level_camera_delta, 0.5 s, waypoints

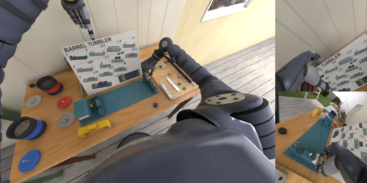R 67 490 425, 0 100 -1, -90 0 -43, 12, tips 15 27 124, 16 64 125, 7 45 62, -11 43 56, -22 42 51. L -215 208 449, 0 100 0, 43 0 -90, 96, tips 15 12 123, 21 -106 124, 4 -106 125, -13 -107 122, -28 -104 102. Base. Camera 1387, 0 85 52, 100 0 0

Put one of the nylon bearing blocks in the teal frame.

R501513500500500500488t502517495i501485495m500500500r500500500l501499501 L500500500500500500500 B500500500
